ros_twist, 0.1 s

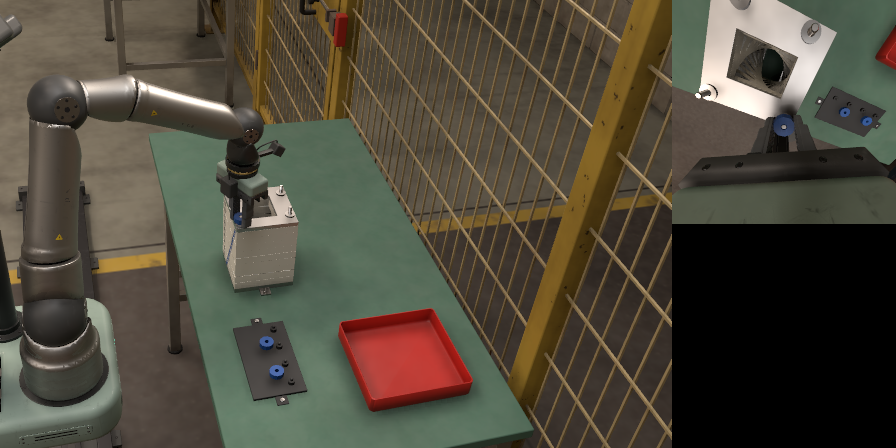R 424 197 203, 0 0 -100, 46 -89 0, 27. Base. Camera 103 -1162 1281, 29 74 -61, 95 -30 10

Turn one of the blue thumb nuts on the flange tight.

twist: {linear: {x: 0.000, y: 0.000, z: 0.000}, angular: {x: 0.00, y: 0.00, z: 0.12}}
gripper: {position: 0.000}
cmd_vel: {linear: {x: 0.000, y: 0.000}, angular: {z: 0.00}}
